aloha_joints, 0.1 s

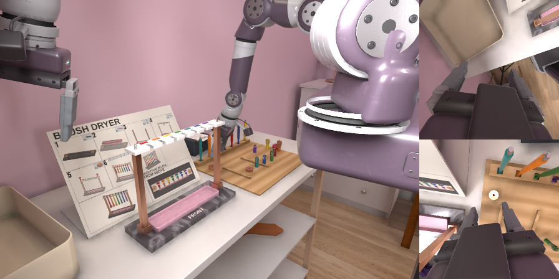R joints 3 73 -3 100 -20 -8 5, 527 -203 97, 31 3 -95, 20 -98 3, 56. L joints 29 22 16 96 0 31 -74, 468 410 368, 23 12 -97, -68 -69 -25, 94. Torso joints 876. Base. Camera 18 573 486, 54 -77 -35, -82 -57 -1
[0.501, 0.392, 0.278, 1.674, 0.007, 0.536, -1.289, 1.00, 0.054, 1.268, -0.055, 1.743, -0.347, -0.135, 0.095, 0.60, 0.876, 0.000, 0.000, 0.000]

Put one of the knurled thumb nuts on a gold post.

[0.500, 0.450, 0.158, 1.744, 0.006, 0.529, -1.288, 1.00, 0.072, 1.265, 0.144, 1.499, -0.528, -0.113, 0.325, 0.60, 0.874, 0.000, 0.000, 0.000]
